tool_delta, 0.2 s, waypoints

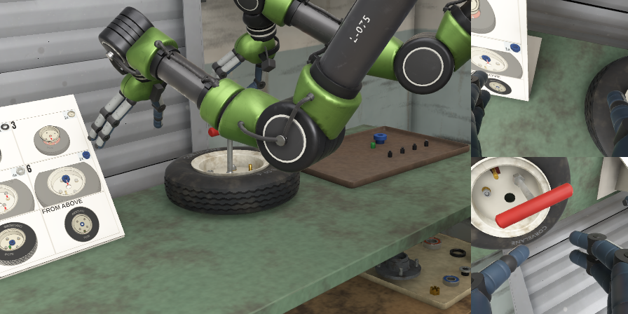R -25 266 1354, -52 84 17, -77 -38 -52, 44, tips 0 -31 145, 12 30 147, -12 29 147. L -219 300 1216, -38 85 36, 69 0 73, 126, tips 0 75 146, 12 -74 146, -12 -74 146. Base. Camera 505, -1 29 96, 100 4 0

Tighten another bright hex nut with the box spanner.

R508505511524562449501t500500500i500500500m500500500 L500500500500500500500t500500500i500500500m500501500 B500500500
